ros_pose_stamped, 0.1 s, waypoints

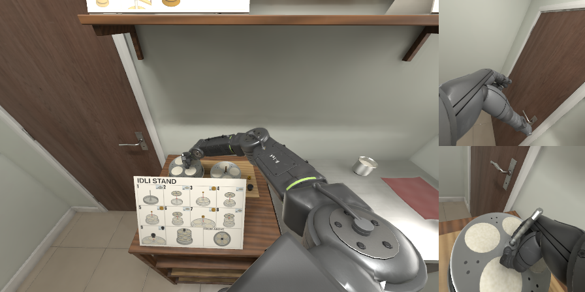R 678 -210 999, 0 29 -96, 100 -2 -1, 9, tips 17 24 91, 15 53 91, 6 38 53, -8 36 47, -18 35 43. L 497 148 1523, 73 -56 -39, -62 -78 -3, 81, tips 13 10 103, 18 -89 104, 3 -89 105, -11 -90 102, -24 -88 86. Base. Head -35 40. Camera 123 -49 1606, 62 -44 -65, -58 -82 0
right_pose: {position: {x: 0.6778, y: -0.2102, z: 0.9985}, orientation: {x: -0.706, y: -0.693, z: -0.102, w: 0.104}}
right_gripper: {position: 0.0090}
right_thumb: {thumb_x: 0.0171, thumb_y: 0.0237, thumb_z: 0.0906}
right_index: {index_x: 0.0148, index_y: 0.0527, index_z: 0.0915}
right_middle: {middle_x: 0.0057, middle_y: 0.0380, middle_z: 0.0527}
right_ring: {ring_x: -0.0085, ring_y: 0.0362, ring_z: 0.0470}
right_little: {little_x: -0.0182, little_y: 0.0348, little_z: 0.0429}
left_pose: {position: {x: 0.4967, y: 0.1484, z: 1.5232}, orientation: {x: 0.785, y: -0.285, z: 0.524, w: 0.169}}
left_gripper: {position: 0.0806}
left_thumb: {thumb_x: 0.0126, thumb_y: 0.0103, thumb_z: 0.1033}
left_index: {index_x: 0.0178, index_y: -0.0890, index_z: 0.1043}
left_middle: {middle_x: 0.0033, middle_y: -0.0895, middle_z: 0.1053}
left_ring: {ring_x: -0.0106, ring_y: -0.0901, ring_z: 0.1021}
left_little: {little_x: -0.0237, little_y: -0.0879, little_z: 0.0857}
base: {forward: 0.0000, left: 0.0000, turn_left: 0.000}
head: {pan: -0.616, tilt: 0.701}

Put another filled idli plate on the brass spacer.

right_pose: {position: {x: 0.6774, y: -0.2100, z: 0.9975}, orientation: {x: -0.706, y: -0.693, z: -0.102, w: 0.105}}
right_gripper: {position: 0.0000}
right_thumb: {thumb_x: 0.0169, thumb_y: 0.0298, thumb_z: 0.0884}
right_index: {index_x: 0.0158, index_y: 0.0466, index_z: 0.0893}
right_middle: {middle_x: 0.0058, middle_y: 0.0372, middle_z: 0.0534}
right_ring: {ring_x: -0.0088, ring_y: 0.0352, ring_z: 0.0469}
right_little: {little_x: -0.0175, little_y: 0.0335, little_z: 0.0442}
left_pose: {position: {x: 0.4968, y: 0.1478, z: 1.5233}, orientation: {x: 0.785, y: -0.285, z: 0.524, w: 0.169}}
base: {forward: 0.0003, left: -0.0004, turn_left: 0.000}
